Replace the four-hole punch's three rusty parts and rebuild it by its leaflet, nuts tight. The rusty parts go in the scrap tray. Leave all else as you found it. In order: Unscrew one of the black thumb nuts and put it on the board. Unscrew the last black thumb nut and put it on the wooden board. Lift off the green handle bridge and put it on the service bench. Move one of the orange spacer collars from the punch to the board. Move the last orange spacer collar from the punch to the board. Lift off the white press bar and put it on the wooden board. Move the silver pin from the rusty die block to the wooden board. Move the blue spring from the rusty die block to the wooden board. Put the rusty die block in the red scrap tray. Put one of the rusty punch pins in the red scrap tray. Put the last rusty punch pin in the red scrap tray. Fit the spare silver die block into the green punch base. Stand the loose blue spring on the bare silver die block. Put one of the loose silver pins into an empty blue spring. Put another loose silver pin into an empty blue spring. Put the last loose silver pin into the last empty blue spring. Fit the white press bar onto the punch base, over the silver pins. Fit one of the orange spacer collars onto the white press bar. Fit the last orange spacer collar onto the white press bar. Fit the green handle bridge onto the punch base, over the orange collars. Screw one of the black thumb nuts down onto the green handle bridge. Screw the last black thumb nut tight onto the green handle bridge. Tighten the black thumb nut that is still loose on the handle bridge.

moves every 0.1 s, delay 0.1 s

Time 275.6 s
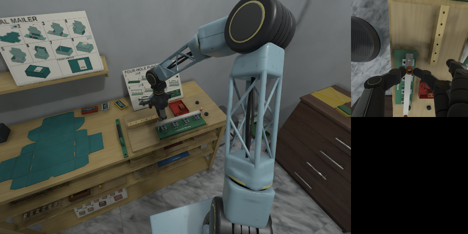C545 R477667416498600504460496592016t500480675i530600673m500519677r470606672e546530348

Ri500502499r500506496
hold
hold
R499500499
R497501499
R495502498
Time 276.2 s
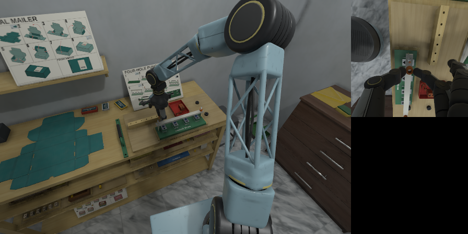C545 R477667416498600504460496592016t500480675i530602673m500519677r470610669e545530348

R495502498
R495501498e499502503
R495501498e499502503
R495502498e498501502
R495502498
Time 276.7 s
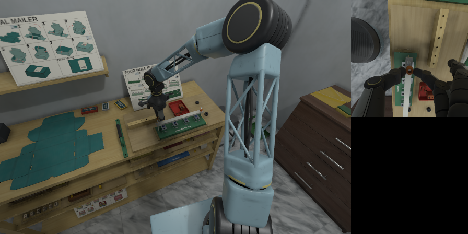C545 R474668415498600504461496592016t500480675i530602673m500519677r470610669e544530349

R498502499
R500503500
R500504500
R500505500
R500505500
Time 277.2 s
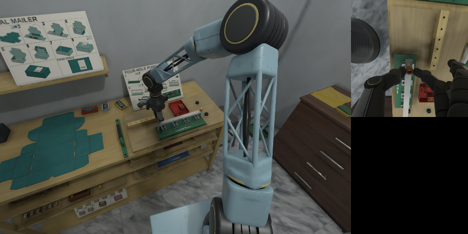C545 R473670415498600504460496592016t500480675i530602673m500519677r470610669e544531351

R500505500
R500505500
R500506500
R500506500
R500505500
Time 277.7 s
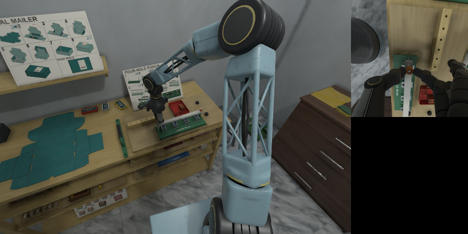C545 R473673415498600504460496592016t500480675i530602673m500519677r470610669e543532352

R500505500
R500505500
R500506500
R500506500
R500505500
